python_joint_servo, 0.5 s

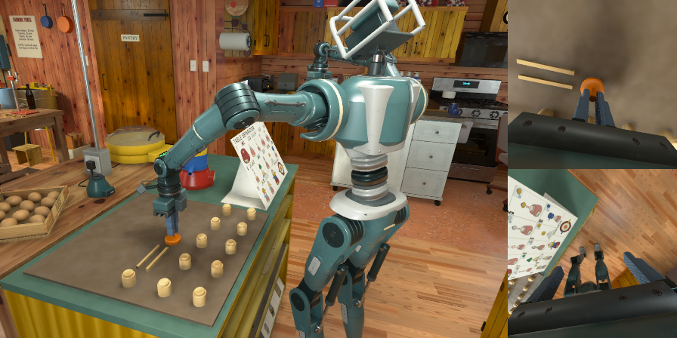R joints 119 38 -93 106 -63 98 -110, 395 -131 376, 0 0 -100, 0 -100 0, 110. L joints 54 108 -96 93 -79 50 19, 198 628 52, 0 0 -100, 63 -77 0, 12. Torso joints 483. Base. Camera -599 882 566, 77 -53 -36, -56 -83 3
right.servo_j([2.085, 0.655, -1.626, 1.847, -1.106, 1.706, -1.928])
right.gripper.move(0.110)
left.servo_j([0.945, 1.881, -1.677, 1.617, -1.375, 0.865, 0.340])
left.gripper.move(0.012)
torso.move(0.483)
base.move(0.000, 0.000, 0.000)

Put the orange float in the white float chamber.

right.servo_j([2.085, 0.653, -1.626, 1.846, -1.106, 1.707, -1.928])
left.servo_j([0.988, 1.882, -1.514, 1.708, -1.455, 1.053, 0.488])
left.gripper.move(0.009)
